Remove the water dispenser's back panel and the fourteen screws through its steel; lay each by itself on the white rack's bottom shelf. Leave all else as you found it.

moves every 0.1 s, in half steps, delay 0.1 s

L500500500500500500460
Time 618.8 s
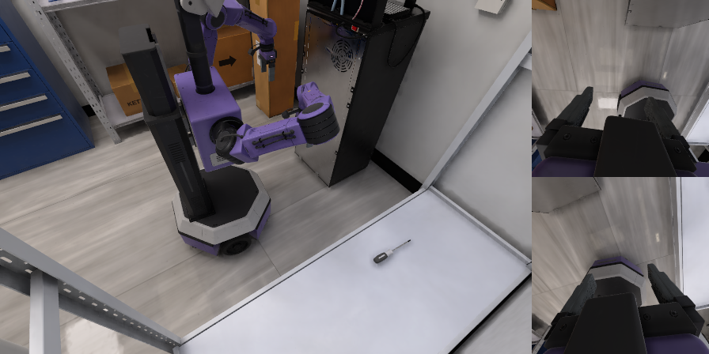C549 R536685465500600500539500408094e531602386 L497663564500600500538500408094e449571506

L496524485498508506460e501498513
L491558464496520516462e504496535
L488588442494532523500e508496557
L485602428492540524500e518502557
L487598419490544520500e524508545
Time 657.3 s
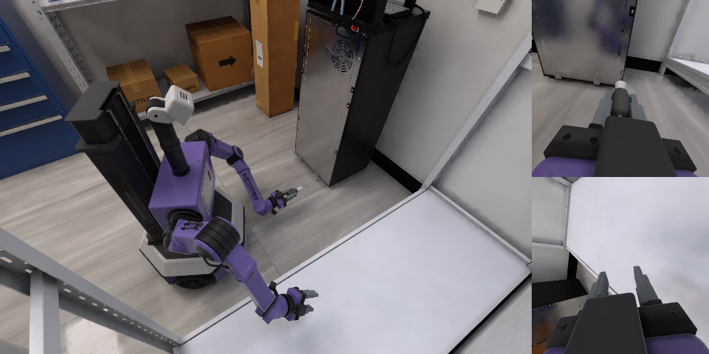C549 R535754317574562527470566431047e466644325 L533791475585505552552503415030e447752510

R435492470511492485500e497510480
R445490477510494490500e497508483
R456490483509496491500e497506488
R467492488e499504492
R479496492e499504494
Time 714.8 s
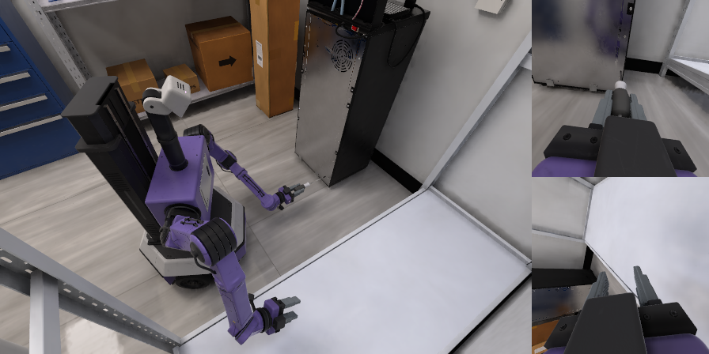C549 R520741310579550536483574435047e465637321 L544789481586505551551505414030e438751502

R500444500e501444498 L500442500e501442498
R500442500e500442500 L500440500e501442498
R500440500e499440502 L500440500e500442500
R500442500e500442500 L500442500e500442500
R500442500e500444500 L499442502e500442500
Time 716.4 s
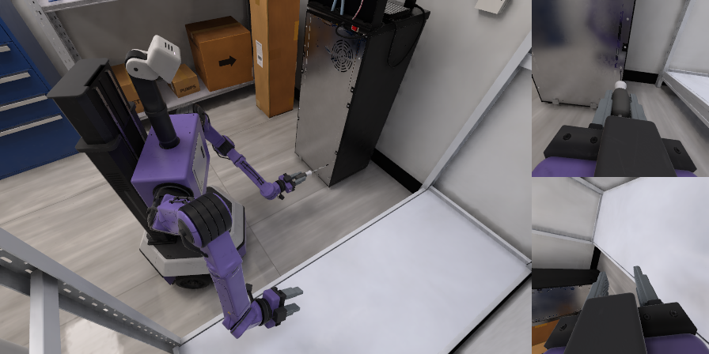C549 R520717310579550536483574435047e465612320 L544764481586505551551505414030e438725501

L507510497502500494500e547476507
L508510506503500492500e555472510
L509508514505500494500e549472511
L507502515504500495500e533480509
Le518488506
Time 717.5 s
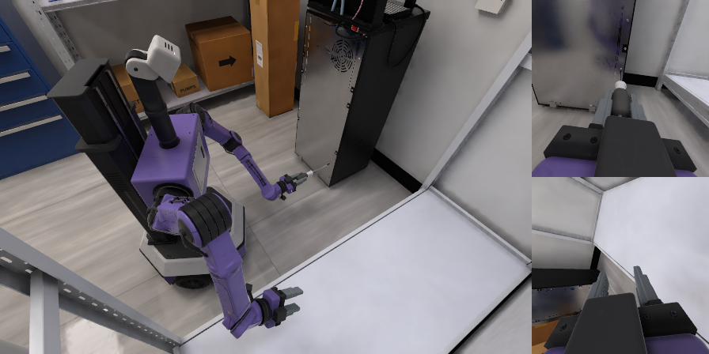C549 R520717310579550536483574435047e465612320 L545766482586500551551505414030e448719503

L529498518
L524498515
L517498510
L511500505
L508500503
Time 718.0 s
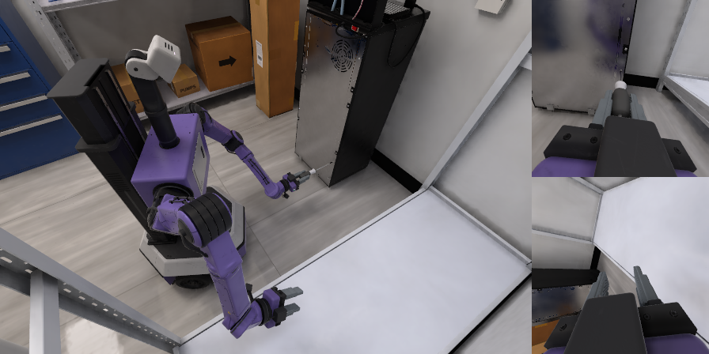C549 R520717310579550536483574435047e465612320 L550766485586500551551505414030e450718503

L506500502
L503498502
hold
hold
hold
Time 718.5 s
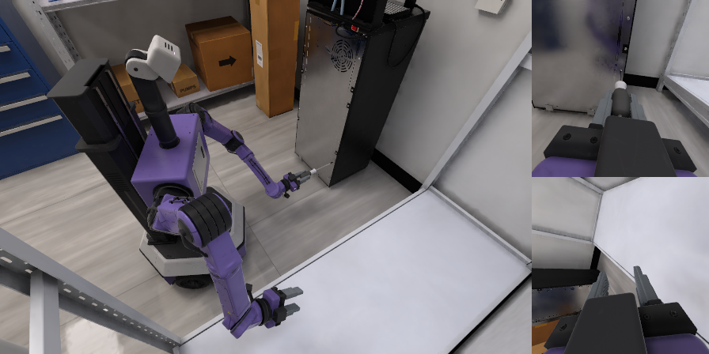C549 R520717310579550536483574435047e465612320 L550766485586500551551505414030e451718502

L502496501
L502494501
hold
hold
L502500501
L505500504
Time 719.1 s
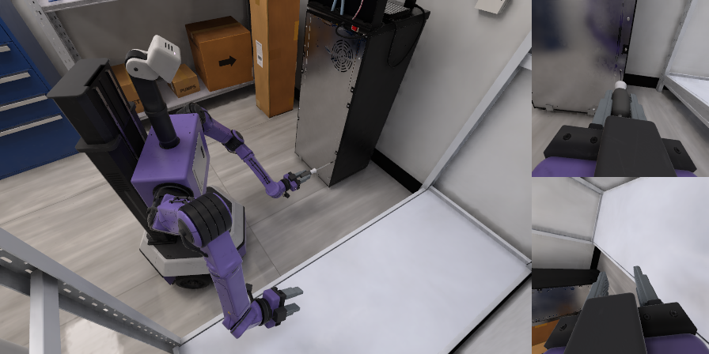C549 R520717310579550536483574435047e465612320 L551765485586501551551505414030e451718503

L505500504496500495500
L506500502463498476500
L508500503432498458500e497504493
L506498505433500459500e496504495
hold
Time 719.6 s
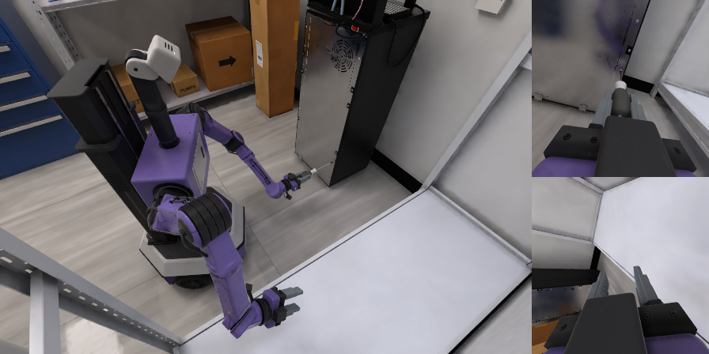C549 R520717310579550536483574435047e465612320 L551766485586500552551481416030e451718502

hold
L506498505494500495500
L506498505497500498500
hold
L505498506494500495500
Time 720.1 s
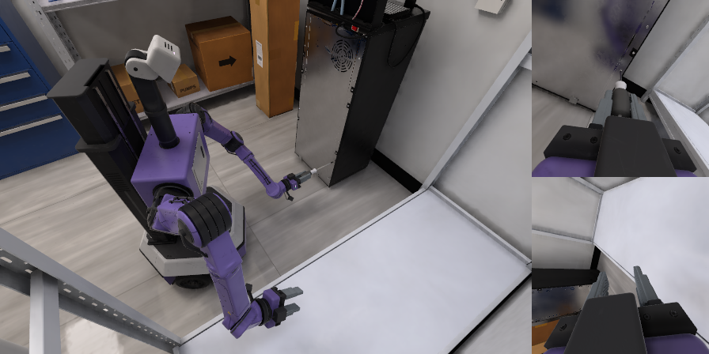C549 R520717310579550536483574435047e465611320 L551766485586500552549466419030e451719501

L505498506462500478500
L507498507426500456500
L508498506397500438500e497502500
L508498506381500429500e496504499
L505498506376500426500e496504499
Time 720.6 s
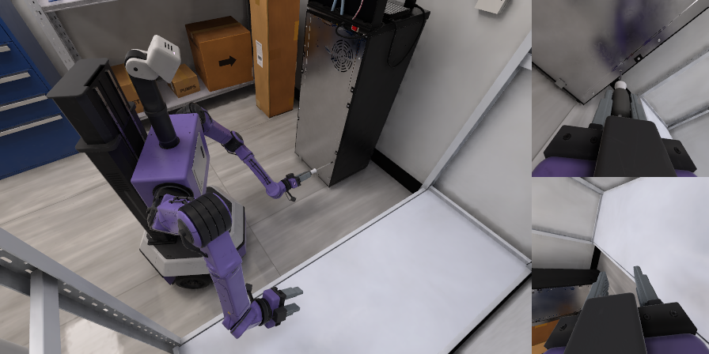C549 R520717310579550536483574435047e465612320 L551766485586500552536429440030e451719502

L505498506373500426500e496502502
L505498506373500426500e497500500
L505498506374500424500e497502500
L506498505376500426500e498502499
L506498505376500426500e498502499
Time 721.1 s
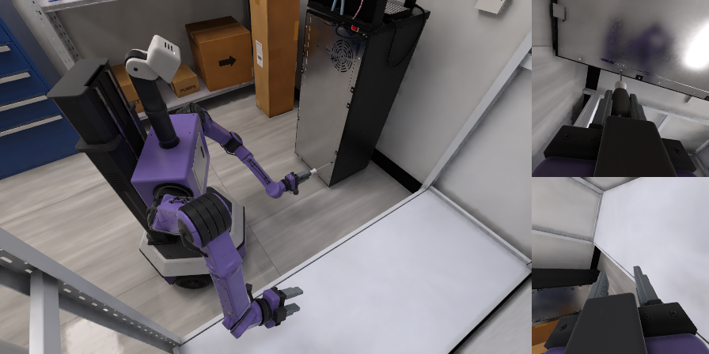C549 R520717310579550536483574435047e465611320 L551766485586501551490402518030e449719501

L506498505373500426500e497502498
L506498505373500426500e497500498
L506498505373500426500e498500499
L506498505374500424500e498502499
L506498505374500424500e500502500
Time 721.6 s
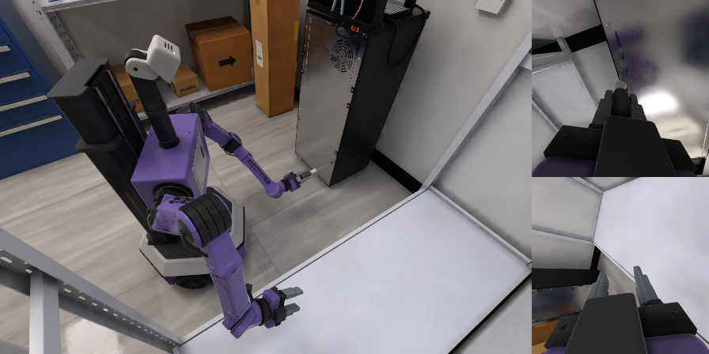C549 R520717310579550536483574435047e465611320 L551766485586501551453463580030e448720501

L506498505374500424500e498502499
L506498505373500426500e498500499
L506498505373500426500e500500497
L506498505373500426500e500500497
L506498505383500430500
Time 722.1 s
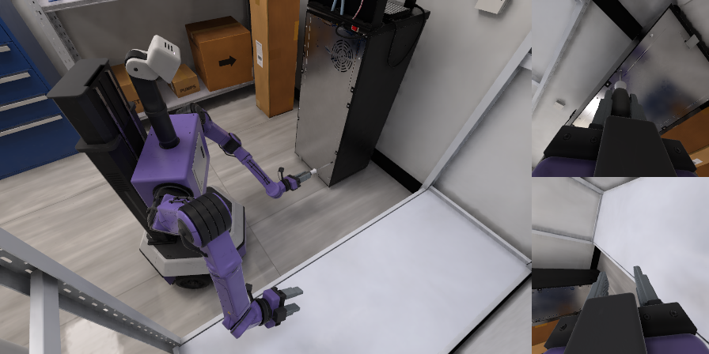C549 R520717310579550536483574435047e465611320 L551766485586500551458557570030e448721501

L500498503421500453500
L497498500465500480500
L496498499503500502500
L498498499530500517500
L498498499561500534500e498502499
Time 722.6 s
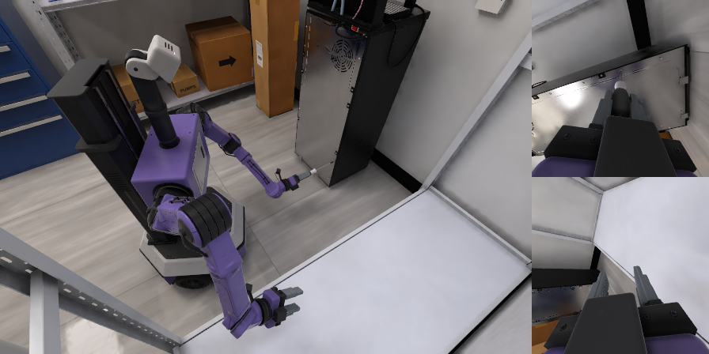C549 R520717310579550536483574435047e465612320 L551766485586500551474586543030e447721501

L500498500589500551500
L500500500608500563500
L500500500615500566500e501500498
L499500502619500568500
L500500503620500569500
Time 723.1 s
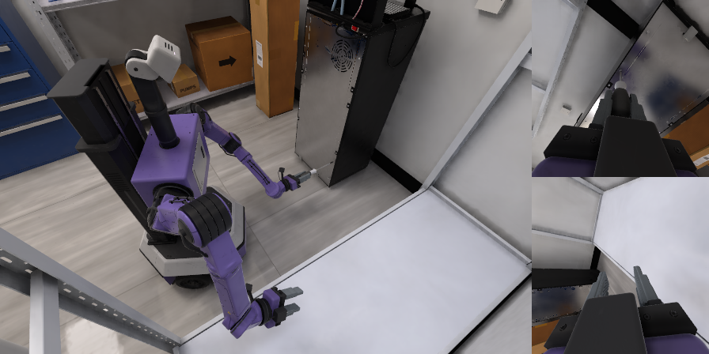C549 R520717310579550536483574435047e465612320 L550766485586501551451531582030e448720501

L499498502622500570500e502498501
L500498500622500570500
L502498501620500569500
L502500501620500569500e503498500
L500498500620500569500
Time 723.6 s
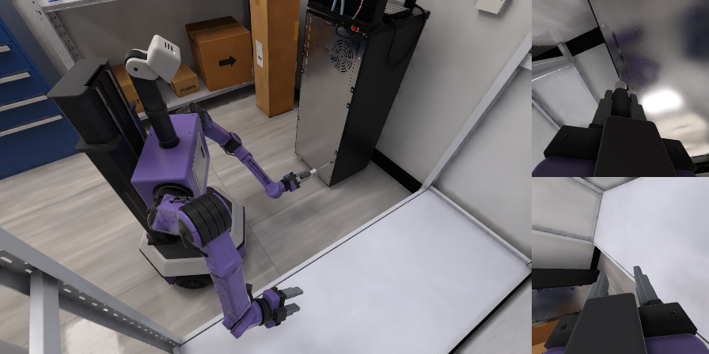C549 R520717310579550536483574435047e465611320 L550766485586501551459440569030e448720501

L499498502622500570500
L499498502622500570500e502498501
L502498501622500570500
L500500500620500569500
L500498500620500569500e504500498
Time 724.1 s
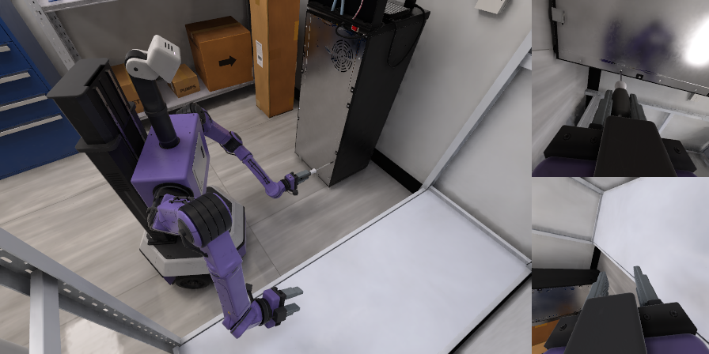C549 R520717310579550536483574435047e465611320 L550766485586501551502400498030e449719502

L500498500620500569500
L500498500622500570500
L500500500622500570500e503498500
L500500500622500570500
L502500501620500569500
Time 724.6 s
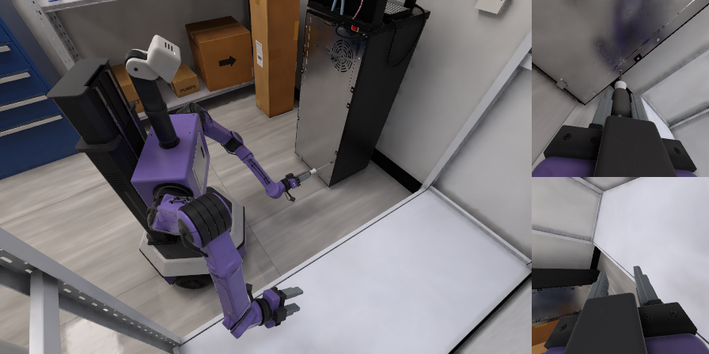C549 R520717310579550536483574435047e465612320 L550766485586500551543445428030e450719502

L502498501620500569500e504498501
L502498501620500569500
L500498503617500567500
L503498502596500555500e503498500
L506498505570500540500
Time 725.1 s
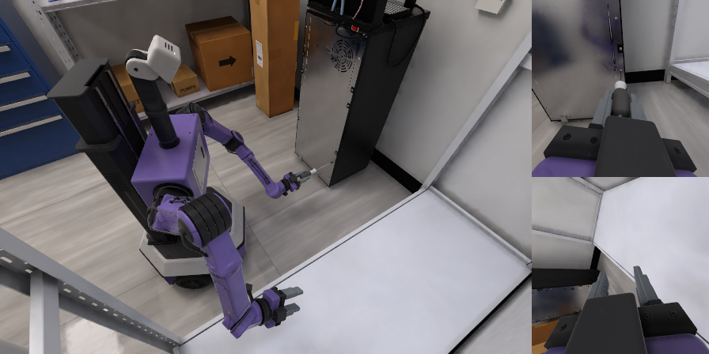C549 R520717310579550536483574435047e465612320 L550766485586500551548536420030e451718502

L505498504541500522500
hold
hold
hold
hold
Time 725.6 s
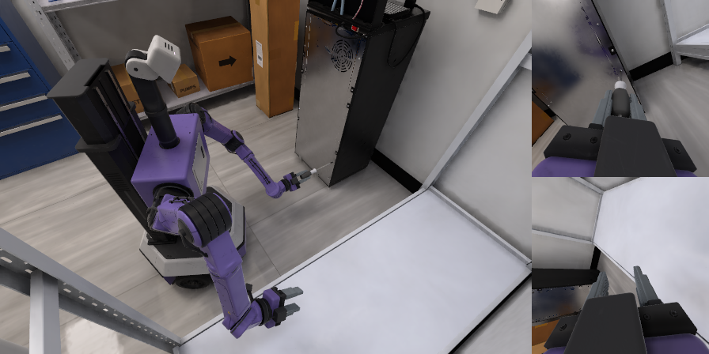C549 R520717310579550536483574435047e465612320 L551766485586500551541560431030e451718502

hold
L505498504460498476500
L506498505421498453500
L506498505387498434500e498504496
L506498505375500427500e495504496
L505498506370500424500e492504497
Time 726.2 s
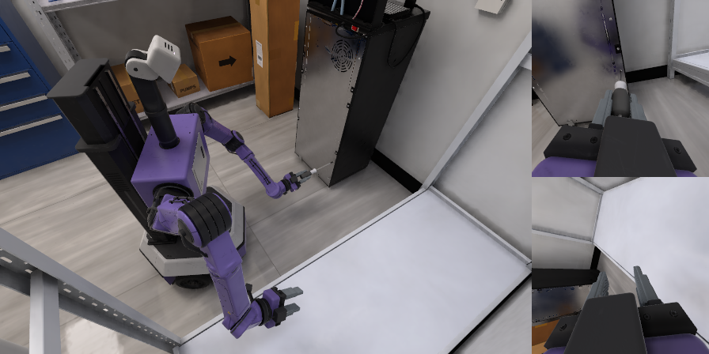C549 R520717310579550536483574435047e465612320 L551766485586500551548537420030e451718502

L506498505368500423500e495504496
L506498505367500421500e497504498
L506498505367500421500e498502499
L506498505367500421500e497502500
L506498505368500423500e497502500
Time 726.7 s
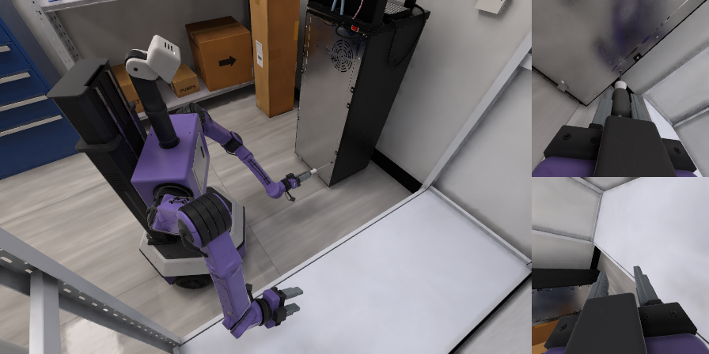C549 R520717310579550536483574435047e465612320 L551766485586500551538433437030e450719501

L506498505368500423500e497502500
L506498505368500423500e498502499
L506498505367500421500e498500499
L506498505367500421500e498502499
L506498505367500421500e498502499
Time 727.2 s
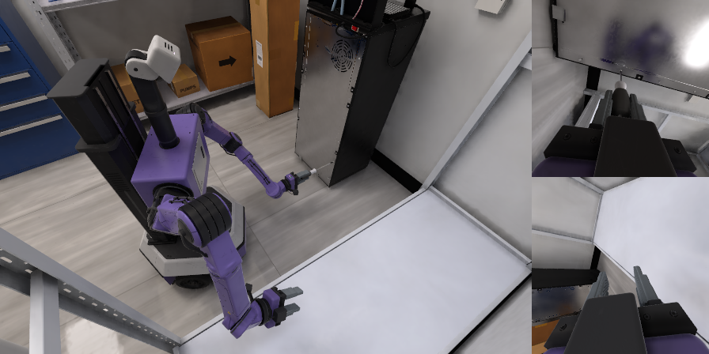C549 R520717310579550536483574435047e465611320 L551766485586501551491402517030e449720501

L506498505367500421500e498502499
L506498505368500423500e498500499
L506498505368500423500e498500499
L506498505368500423500e500500497
L506498505367500421500e500502497
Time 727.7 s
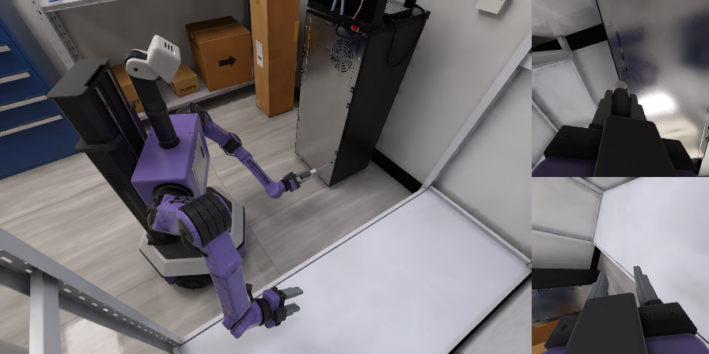C549 R520717310579550536483574435047e465611320 L551766485586500551452466581030e448720501

L506498505367500421500e500502497
L506498505367500421500e501502498
L506498505368500423500e501500498
L505496504375500427500e501500498
L502496501415500451500
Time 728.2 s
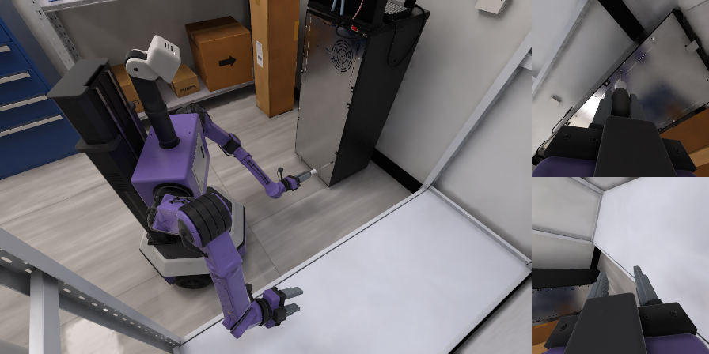C549 R520717310579550536483574435047e465612320 L551766485586500551461563567030e447721501

L497498500460500476500
L497498500503500500500
L498498499528500515500
L498498499560500533500
L498498499587500550500e500502500
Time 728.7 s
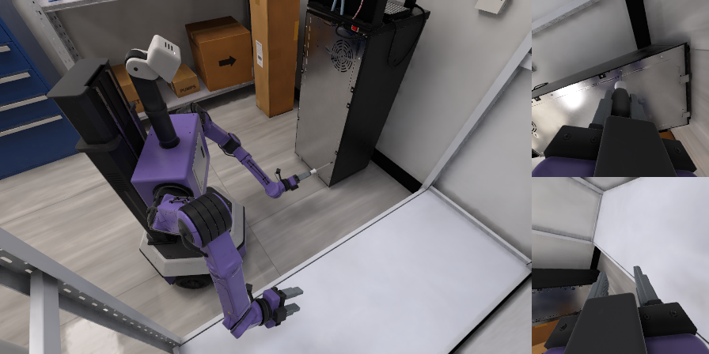C549 R520717310579550536483574435047e465611320 L550766485586500551473585546030e447721501

L500500500608500563500
L500500500617500567500
L500500500620500569500e503500500
L502500501620500569500
L500498503620500569500e500500500
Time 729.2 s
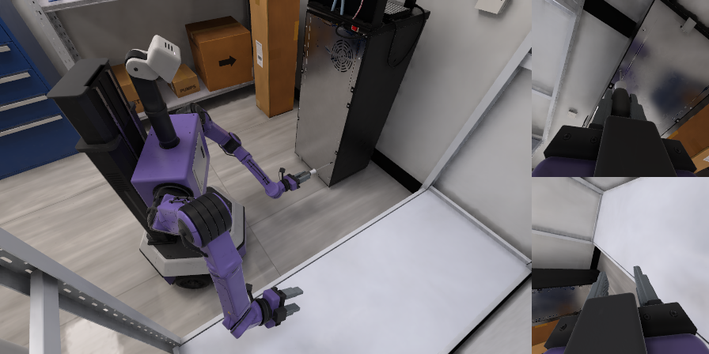C549 R520717310579550536483574435047e465612320 L550766485586500551450522584030e447721501

L500498503620500569500
L500498503620500569500
L500500500622500570500e503498500
L500500500622500570500
L500498500622500570500e501500498
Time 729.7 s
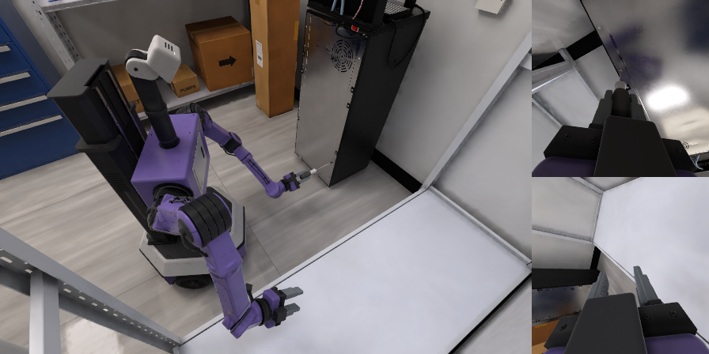C549 R520717310579550536483574435047e465612320 L550766485586501551463433564030e448720502

L499498502620500569500
L500498503620500569500
L500498500620500569500e503498500
L500498500622500570500
L500498500622500570500
